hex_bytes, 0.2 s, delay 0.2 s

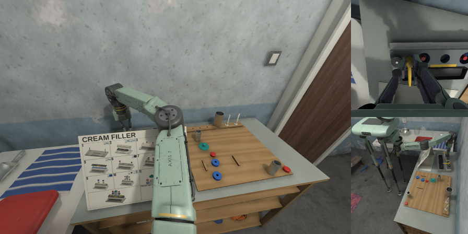R -286 471 565, 3 100 0, 95 -3 31, 15. Base. Head -9 34. Camera 1362, 0 55 83, 100 0 0

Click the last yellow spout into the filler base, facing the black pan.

8037F2850800800800FF0800800800800800
